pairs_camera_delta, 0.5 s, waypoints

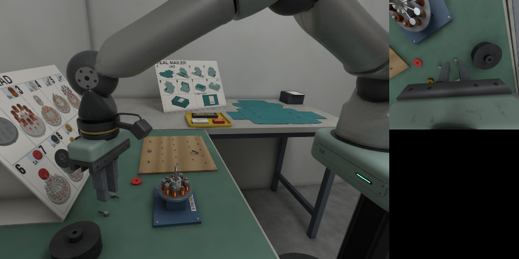R -172 121 429, -4 94 35, -26 33 -91, 20. Base. Camera 1133, 4 -94 -35

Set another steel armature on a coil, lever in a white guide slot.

position x=-9 y=+18 z=+5 rotation rx=-0.1 ry=+1.8 rz=+0.7
